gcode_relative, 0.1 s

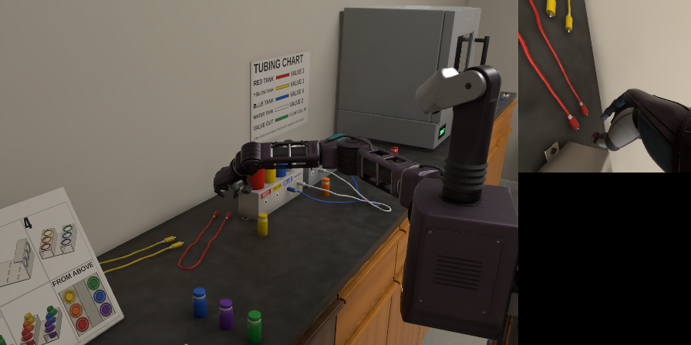R 641 -427 81, 4 -54 -84, 100 9 -1, 13, tips 13 21 104, 13 57 105, 5 36 62, -8 33 55, -18 33 50. Base. Camera 129 819 653, 30 -89 -35, -95 -32 1

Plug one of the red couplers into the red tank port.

G91 G1 X3.0 Y-0.8 Z-6.6 A0.0 B-0.2 C-1.8 S12.9
